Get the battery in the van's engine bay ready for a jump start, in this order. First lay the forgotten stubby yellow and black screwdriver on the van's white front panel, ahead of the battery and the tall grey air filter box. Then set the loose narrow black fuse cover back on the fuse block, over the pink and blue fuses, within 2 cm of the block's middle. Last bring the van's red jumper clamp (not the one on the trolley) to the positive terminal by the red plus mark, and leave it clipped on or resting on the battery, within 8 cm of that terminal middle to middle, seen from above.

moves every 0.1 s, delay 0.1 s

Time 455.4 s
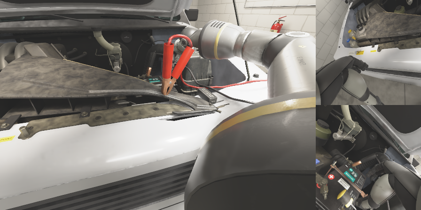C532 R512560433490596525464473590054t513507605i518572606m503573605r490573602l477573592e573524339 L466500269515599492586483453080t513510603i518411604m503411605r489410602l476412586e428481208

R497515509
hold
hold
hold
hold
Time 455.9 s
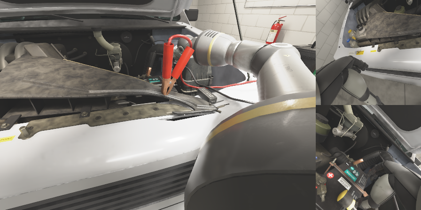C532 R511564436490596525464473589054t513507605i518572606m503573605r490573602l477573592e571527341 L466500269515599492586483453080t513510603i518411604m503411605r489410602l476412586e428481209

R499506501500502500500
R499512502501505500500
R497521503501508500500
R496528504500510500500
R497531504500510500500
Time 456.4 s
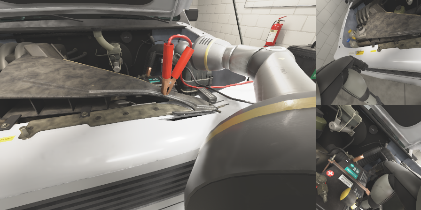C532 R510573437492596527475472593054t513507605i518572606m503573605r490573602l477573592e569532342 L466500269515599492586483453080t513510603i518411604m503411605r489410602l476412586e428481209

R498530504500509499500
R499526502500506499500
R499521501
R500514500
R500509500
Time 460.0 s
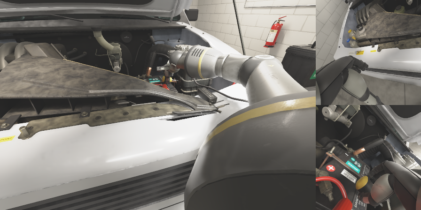C532 R511574438495596527479473594029t514518604i517560605m503559605r489556602l477555592e568532342 L466500269515599491586483453080t513510603i518411604m503411605r489410602l476412586e428481208

R511472486500487500500
R513476483500483500500
R514479481500482500500e520471483
R514479481500482500500
R514480481500482501500t499522494m501493498
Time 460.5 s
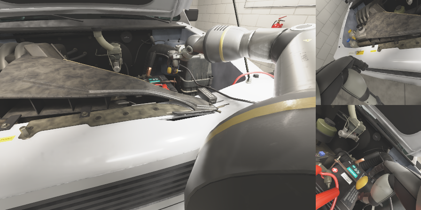C532 R518561428487596524452472583029t514518604i517560605m503559605r489556602l477555592e579516334 L466500269515599491586483453080t513510603i518411604m503411605r489410602l476412586e428481208

R514480480500482500500
R514480480500481500500
R514480480499481500500
R513481481499482500500
R512481482500483499500
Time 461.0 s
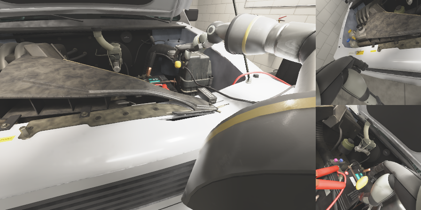C532 R525550417479596518427472562029t513517604i517560605m503559605r489556602l477555592e589517327 L466500269515599491586483453080t513510603i518411604m503411605r489410602l476412586e427481208

R511483485500485499500t498522494i500488497r501496499
R508488489500489500500
R505493493500493501500
R502497497500497500500
hold
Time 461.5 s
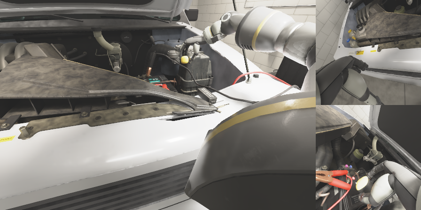C532 R529544412476596514417472548029t512517604i517559605m503559605r490556602l477555592e591519326 L466500269515599491586483453080t513510603i518411604m503411605r489410602l476412586e427481208

hold
R505500495500497500500
R511499489500494500500
R518497480500490500500
R524497472500486500500
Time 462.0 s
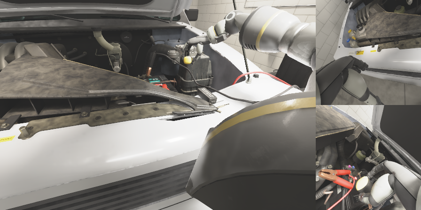C532 R534543407475596512413472540029t512517604i517559605m504559605r490556602l477555592e594520323 L466500269515599491586483453080t513510603i518411604m503411605r489410602l476412586e428481208

R529497468499483500500
R530497466499482499500
R530497465500482499500
R531497464500481500500
R531497465500481500500
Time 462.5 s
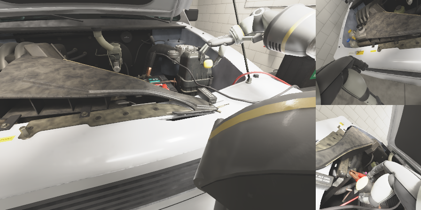C532 R550542388472596503404472508029t512517604i517559605m504559605r490556602l477555592e602522314 L466500269515599491586483453080t513510603i518411604m503411605r489410602l476412586e428481209

R530497466499482500500
R529498467499482499500t500523494
R527501470500481499500
R524508476500481500500
R520514482499482500500
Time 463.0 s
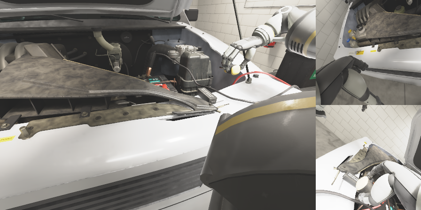C532 R566543371473596494407472474029t512517604i517559605m504559605r490556602l477555592e606525308 L466500269515599492586483453080t513510603i518411604m503411605r489410602l476412586e428481209

R515519488499483499500
R512522491500485499500
R508523495500489500500
R505523497500494500500
R502518499500497499500
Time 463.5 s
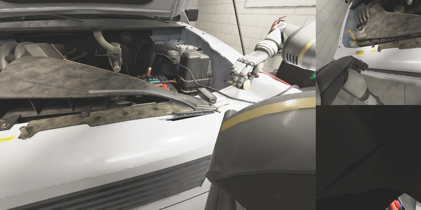C532 R572555366476596487416472453029t512517604i517559605m504559605r490556602l477555592e605529309 L466500269515599492586483453080t513510603i518411604m503411605r489410602l476412586e428481208

R500512499
R499506500
hold
hold
Rt501523494r500496498
R500502500
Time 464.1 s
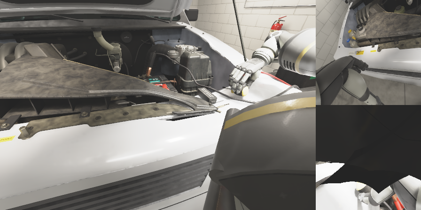C532 R572558366477596487416473452029t512517604i517559605m504559605r490556602l477555592e606530309 L466500269515599492586483453080t513510603i518411604m503411605r489410602l476412586e428481208

R500504500
R500505500
R500506500r500497499
R500506500
R500500500
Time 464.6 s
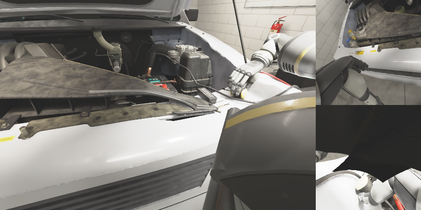C532 R572560366476596487416473452029t513518604i517560605m504560605r490556602l477555592e606531309 L466500269515599492586483453080t513510603i518411604m503411605r489410602l476412586e428481209

hold
hold
hold
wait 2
Rt500518495i500490498m500494498r500498499
Rt500507499i500496500m500498500r500499500
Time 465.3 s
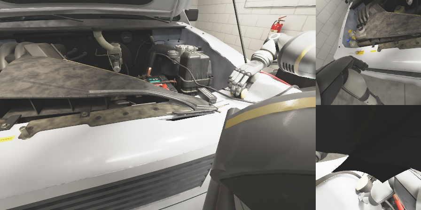C532 R572560366477596487416473452029t513518605i517560605m503560605r490556602l477555592e606530309 L466500269515599492586483453080t513510603i518411604m503411605r489410602l476412586e428481208

Rt500499500i500501500m500501500r500501500
Rl500501500
Rt500499500r500501500l500502500
Rt500499500i500500499m500501500r500501500l500502500
Rt500497500i500502500m500502500r500503500l500503500
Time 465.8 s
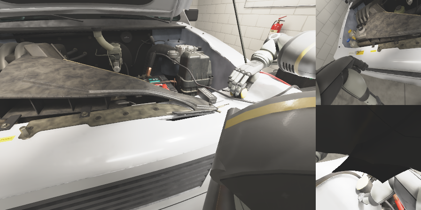C532 R572560366477596487416473452033t513517604i518562606m503562606r489558602l477557592e606530309 L466500269515599492586483453080t513510603i518411604m503411605r489410602l476412586e428481209

Rt500493500i500506500m500506500r500508500l500508500
Rt500489500i500509500m500507500r500510500l500512500
Rt500489500i500505500r500508500l501509500
Rt499489500l501505500
Rt499490500i500499500l500503500
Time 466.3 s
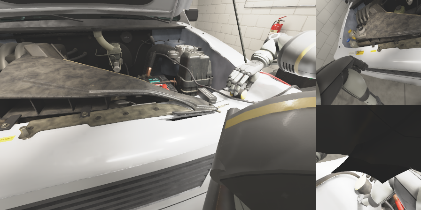C532 R572560366477596487416473452044t513513604i518570606m503569606r489569602l477569592e606530309 L466500269515599492586483453080t513510603i518411604m503411605r489410602l476412586e428481209

R501501501t499490500
R501495501t499490500
R501488500t499490500
R497478500501501500500t500498500
R493473500503503499500t501505500
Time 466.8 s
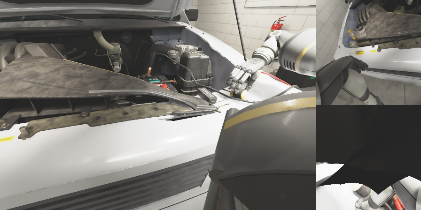C532 R572556366477596487416473452054t512503604i518569605m503569606r489569602l477571592e605529309 L466500269515599491586483453080t513510603i518411604m503411605r489410602l476412586e428481208

R488479501507506498500t501506500
R482488501510508497500t500505500
R477494501512509497500
R475498502514510496500
R475500502514511496500
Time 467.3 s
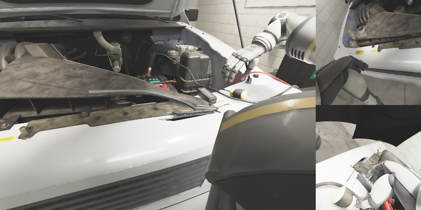C532 R563548367481598507409486461048t512509604i518569605m503569606r489569602l477571592e609527302 L466500269515599491586483453080t513510603i518411604m503411605r489410602l476412586e428481209

R475501501514511496500
R475501501514510496500
R475501502514510496500
R476501502513510497500
R477500501512509497500
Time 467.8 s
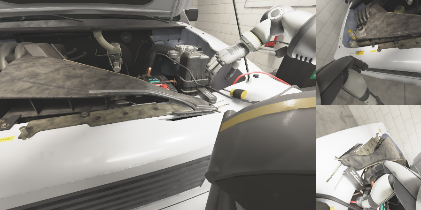C532 R549548369494593536402502478047t512509604i518569605m503569606r489569602l477571592e612525295 L466500269515599491586483453080t513510603i518411604m503411605r489410602l476412586e428481208

R483500501509507497500
R489501501506505498500
R495501500
R499500500501500500500
hold
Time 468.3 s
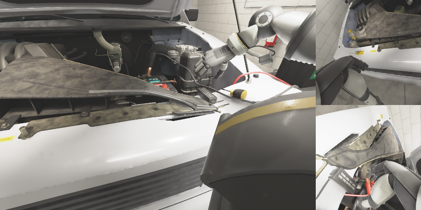C532 R543548369501588547401507489047t512509604i518569605m503570606r489569602l477571592e612522294 L466500269515599491586483453080t513510603i518411604m503411605r489410602l476412586e428481208

R500500500
R500501500
R500505500500500501500
R499511500
R499518499499499501500
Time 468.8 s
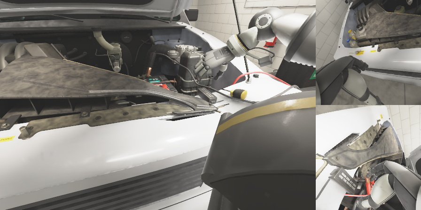C532 R542550369500588548401506489047t512509604i518569605m503570606r489569602l477571592e612523294 L466500269515599492586483453080t513510603i518411604m503411605r489410602l476412586e428481208

R499524499499499502500
R499524500500499502500
R500520500
R500514500
R500509499
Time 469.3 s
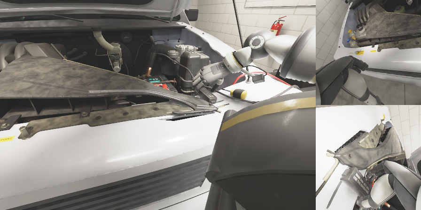C532 R542562369497588547401504487047t512509604i518569605m503570606r489569602l477571592e613527293 L466500269515599492586483453080t513510603i518411604m503411605r489410602l476412586e428481208

hold
R500501500
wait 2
Rt500501500i500499500m500498500r500499500l500499500
Rt500505500i500495500m500495500r500495500l500496500
Rm500495500l500496500
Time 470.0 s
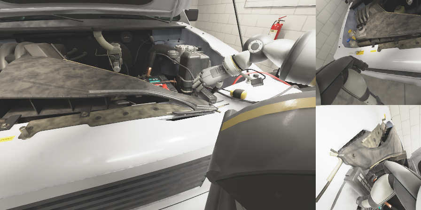C532 R542563369498588547401504487044t512511604i518568606m503567606r489568602l477569592e613527293 L466500269515599492586483453080t513510603i518411604m503411605r489410602l476412586e428481208

Rt500505500i500495500m500494500r500495500l500496500
Rt500504500i500495500m500494500r500495500l500496500
Rt500504500i500495500m500494500r500495500l500496500
Rt500504500i500494500m500494500r500495500l500496500
Rt500499500i500494500m500496500r500495500l500496500
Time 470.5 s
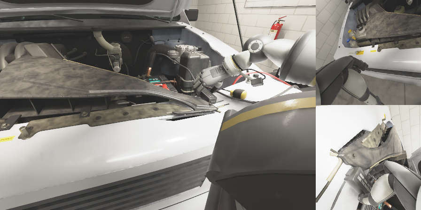C532 R542563369498588547401504487030t512516605i518559606m503559606r489560602l477563592e613527293 L466500269515599492586483453080t513510603i518411604m503411605r489410602l476412586e428481208

Ri500494500m500500499r500495500l500495500
Ri500494500r500501500l500495500
Rt500505499i500498499m500498499r500499500l500494500
Rt501513498i500496498m500495499r500498500l500494500
Rt502519496i500493497m500494499r500498499
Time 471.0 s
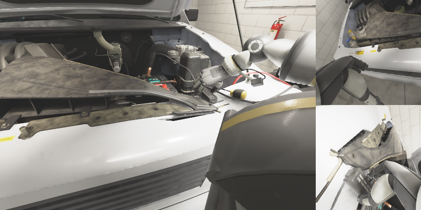C532 R542563369498588547401504487028t513515604i518555605m503557605r489557602l476554592e613527293 L466500269515599491586483453080t513510603i518411604m503411605r489410602l476412586e428481208

Rt501520496i499490497m500494499r500497499
R500499500l500499500
R500494501
R499486502
R498475505i500490497m501494498
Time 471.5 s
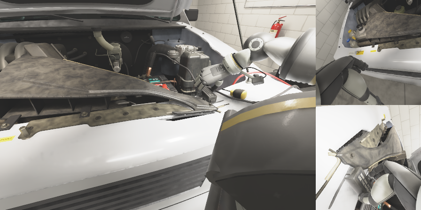C532 R542560370497588547401504487026t512517604i517555605m503557606r489556602l476552592e613526293 L466500269515599491586483453080t513510603i518411604m503411605r489410602l476412586e428481208

R498465509
R495464517
R491468524500499500500
R485479531
R479490536500499500500
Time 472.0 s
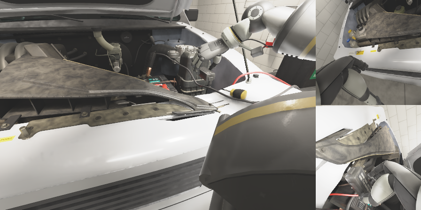C532 R537543380497588547401504486026t512517604i517555605m504557606r489555602l476552592e606521306 L466500269515599492586483453080t513510603i518411604m503411605r489410602l476412586e427481209

R474500538500499500500
R471507537
R469511536m500493497
R468514534
R469514532
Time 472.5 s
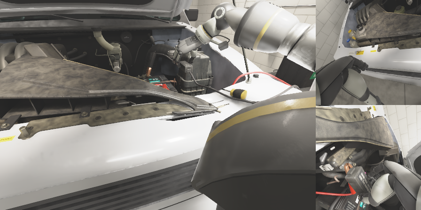C532 R521547400496589546401504485026t512517604i517555605m504556605r489555602l476552592e591523326 L466500269515599492586483453080t513510603i518411604m503411605r489410602l476412586e428481208

R471513529
R478510521
R487506513
R494502507
hold
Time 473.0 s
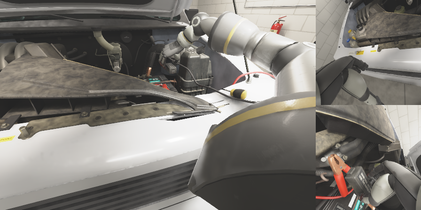C532 R511551411497588547401504485026t512517604i517555605m504556605r489555602l476552592e580526336 L466500269515599492586483453080t513510603i518411604m503411605r489410602l476412586e428481208

hold
R500500499500499500500
hold
Rm500493497r500500501
R500499500
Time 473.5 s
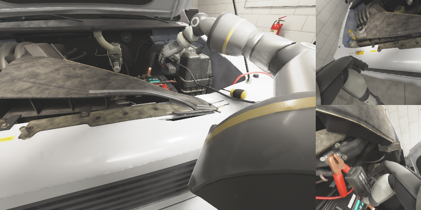C532 R510551411496588547401504484026t512517604i517555605m503556605r489555602l476552592e580527336 L466500269515599492586483453080t513510603i518411604m503411605r489410602l476412586e428481208

R501498500e499504501 L499504501
R501498500r500499500e498507501 L495512503500500498500e493512503
Re497509501 L490520505498500496500e488521506
Re497512501 L486526507497500496500e485526509
Re497511501 L487527508498500496500e485528509
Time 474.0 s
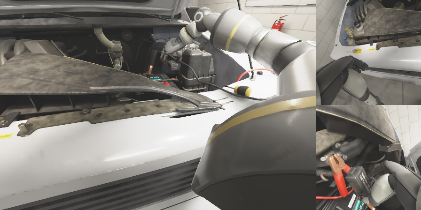C532 R514546409496588547401504484026t513517604i517555605m503556605r489554602l476552592e582525334 L465504270520597489585478453080t513510603i518411604m503411605r489410602l476412586e426484209

R502498500e496512501 L490526506498500496500e485528508
R499501500e495512502 L489524505498500496500e488525507
R498501501e497509501 L492517505498500497500e492518505
R501500500e498504501 L497508502e496509503
hold
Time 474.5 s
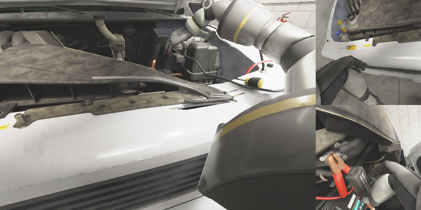C532 R518538407496588547401504484026t513517604i517555605m503556605r489554602l476552592e584523333 L465507270525596486584471454080t513510603i518411604m503411605r489410602l476412586e424488210

hold
R499501500 L499501500
hold
hold
hold
Re501490498
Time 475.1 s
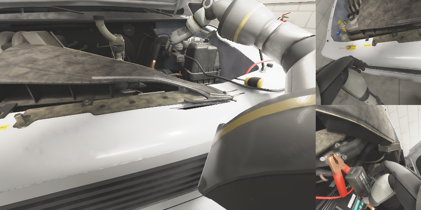C532 R518538407496588547401504484026t513517604i517555605m503556605r489554602l476552592e584523333 L465507270525596486584471454080t513510603i518411604m503411605r489410602l476412586e424488210

Re503482494
Re503481493
R500500500e501481495
Re500479494
Re499478494
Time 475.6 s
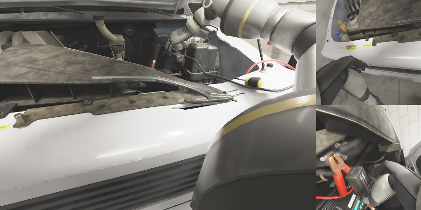C532 R518538407496588547401504484026t513517604i517555605m503556605r489554602l476552592e585512330 L465507270525596486584471454080t513510603i518411604m503411605r489410602l476412586e424488210

Re497477494 L500500500
Re496477494
Re494477494
Re493477494
Re492478494
